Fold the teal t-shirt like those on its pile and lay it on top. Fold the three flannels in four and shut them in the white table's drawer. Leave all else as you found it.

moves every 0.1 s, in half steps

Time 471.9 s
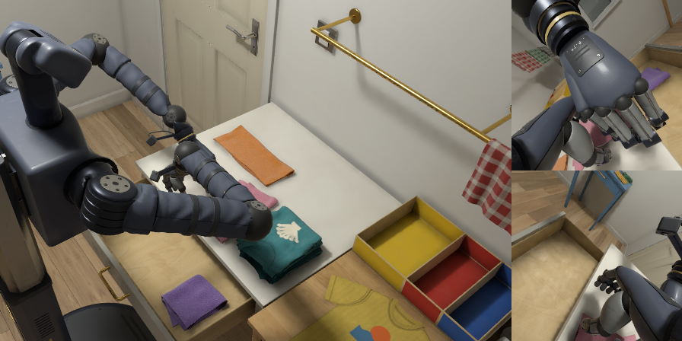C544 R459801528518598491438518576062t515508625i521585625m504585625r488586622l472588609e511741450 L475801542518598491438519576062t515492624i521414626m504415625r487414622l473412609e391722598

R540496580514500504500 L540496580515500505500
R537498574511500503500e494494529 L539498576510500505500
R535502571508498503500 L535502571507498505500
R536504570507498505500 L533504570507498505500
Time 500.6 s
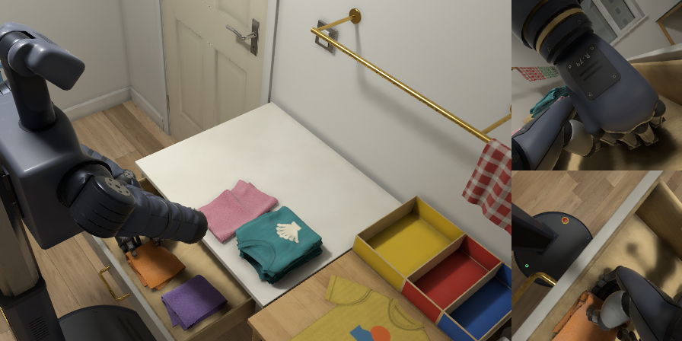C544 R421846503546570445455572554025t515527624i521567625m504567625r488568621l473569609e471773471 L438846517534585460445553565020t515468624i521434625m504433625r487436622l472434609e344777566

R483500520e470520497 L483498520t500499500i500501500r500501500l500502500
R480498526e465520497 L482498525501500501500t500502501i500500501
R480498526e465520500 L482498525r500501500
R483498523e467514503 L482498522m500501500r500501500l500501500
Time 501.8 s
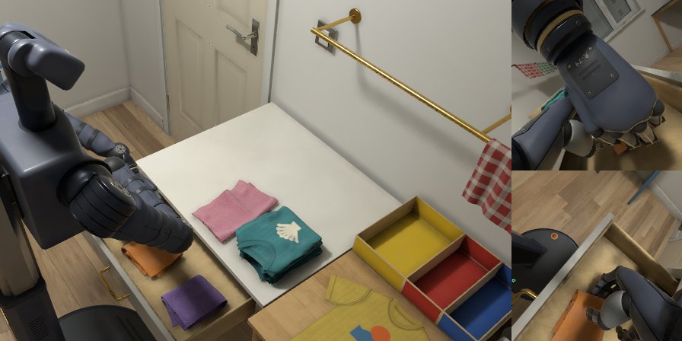C544 R414830517538580453449560561025t515527624i521567625m504567625r488568621l473569609e463779468 L431830531527591468442542570023t515471625i521433626m504434626r487434622l472432609e338761580

R511438515510500508500e533478510 L511440515508500506500t500502500
R516444515512500511500e546470509 L516446515508502509500
R522450518514500512500e545474499 L520450519508500509500
R530454521515500513500 L529454523508500506500
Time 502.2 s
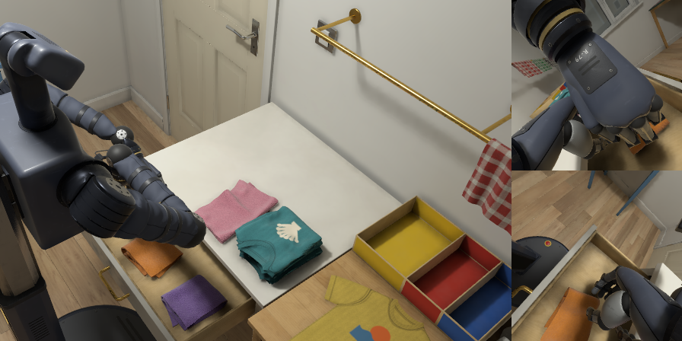C544 R417818521532586461445550566025t515527624i521567625m504567625r488568621l473569609e472774469 L434818535522594474439534572025t515473625i521433626m504433625r487433622l472430609e340752587

R534454526515500513500 L534454526508500506500
R540456529516500512500 L538456530510500508500
R544458533516500512500 L542458535510500508500
R548458535515500513500 L548458538508500509500
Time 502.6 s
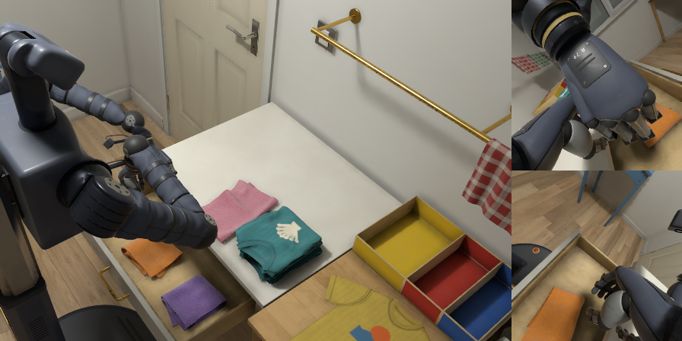C544 R425808528523593472440536572025t515527624i521567625m504567625r488568621l473569609e479771466 L442809542517597481438526574025t515473625i521433626m504433625r487433622l472430609e347748591

R548462535515500513500 L546462536507500507500
R531476523510500508500 L530476521506500503500
hold
hold
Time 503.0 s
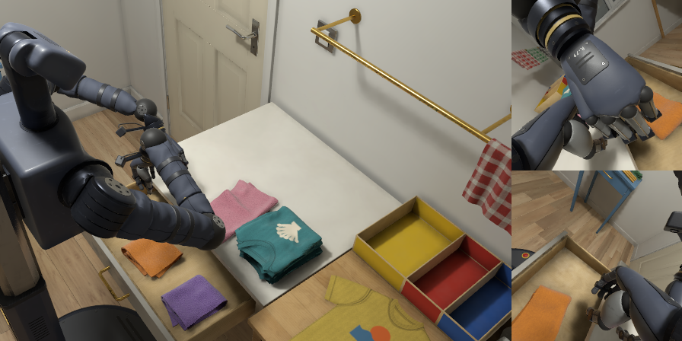C544 R432803533517596479438527574025t515527624i521567625m504567625r488568621l473569609e483769464 L448804547513598484437521575025t515473625i521433626m504433625r487433622l472430609e353746592

hold
L500500500
hold
R501502499
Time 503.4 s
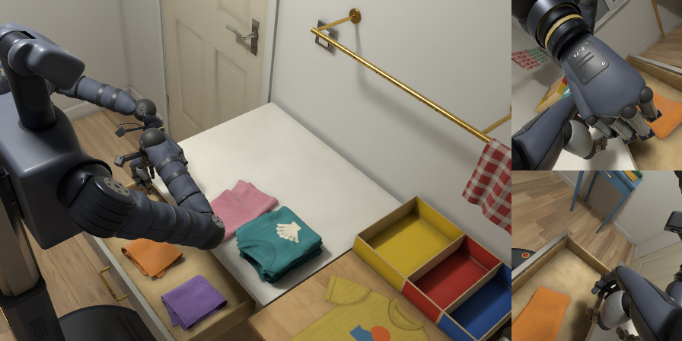C544 R432803533517596479438527574025t515527624i521567625m504567625r488568621l473569609e483769464 L448804547514598484437521575025t515473625i521433626m504433625r487433622l472430609e353746592

hold
hold
hold
Le504492504
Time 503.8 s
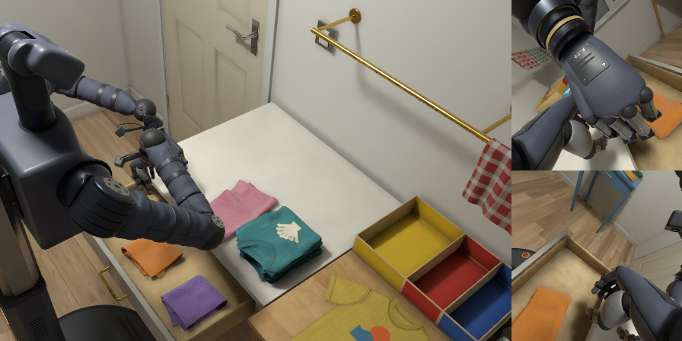C544 R432803533517596479438527574025t515527624i521567625m504567625r488568621l473569609e483769464 L448803547514598484437521575025t515473625i521433626m504433625r487433622l472430609e353746592

Le511474512
Le516458518
R500500500 Le519454518
Le520454517
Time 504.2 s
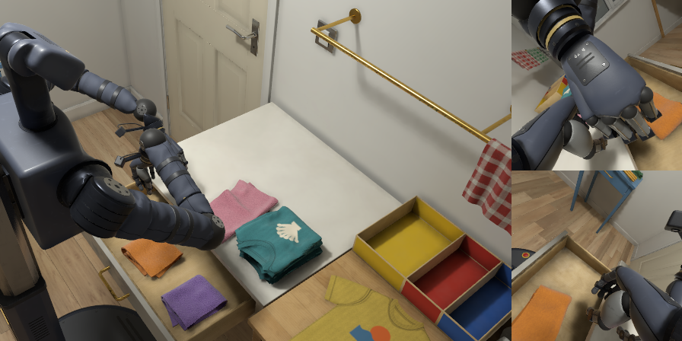C544 R432803533517596479438528574025t515527624i521567625m504567625r488568621l473569609e483769464 L448804547514598484437521575025t515473625i521433626m504433625r487433622l472430609e356739596

Le521456514
Le522454512
Le525456510
Le524458508
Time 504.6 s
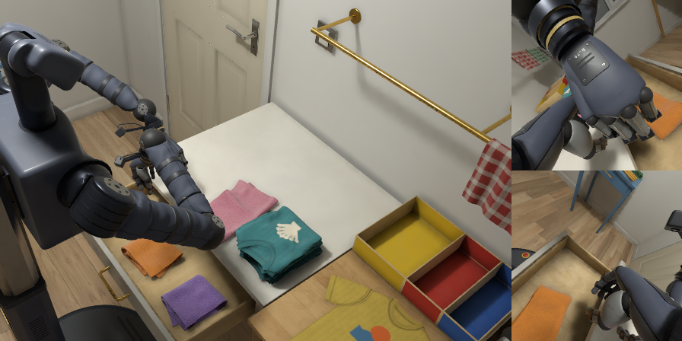C544 R432803533517596479438528574025t515527624i521567625m504567625r488568621l473569609e483769464 L448804547514598484437521575025t515473625i521433626m504433625r487433622l472430609e361729599

Le524464505
Le525464504
Le522462504
Le524462503
